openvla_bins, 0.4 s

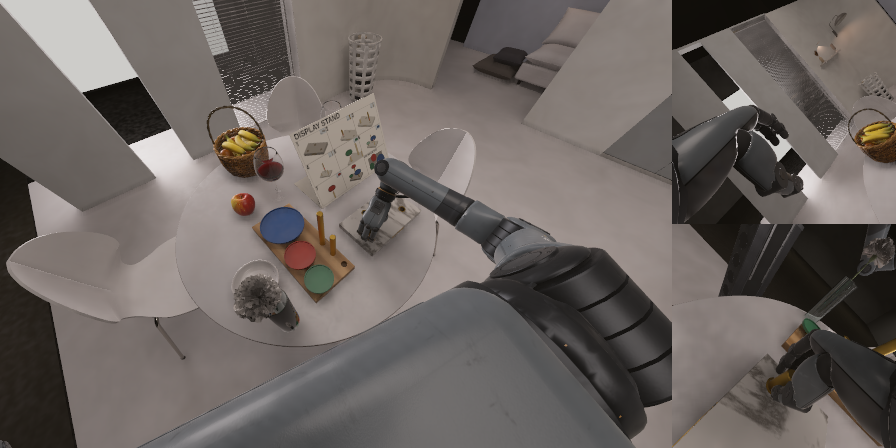R 126 37 772, -5 59 80, -58 64 -51, 19, tips 17 29 123, 25 63 125, 6 65 124, -14 59 121. L -561 -123 340, -17 -4 99, 14 99 6, 60, tips 17 -9 124, 27 -85 125, 6 -85 125, -16 -85 121. Base. Head -24 55. Camera 1448, 0 -57 -82

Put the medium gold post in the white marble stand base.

128 114 109 128 128 128 111 128 121 128 128 134 128 128 133 128 127 139 128 128 128 128 128 128 128 160 128 128 128 128 128 128 128 128 128 128 128 128 128 128 128 128 128
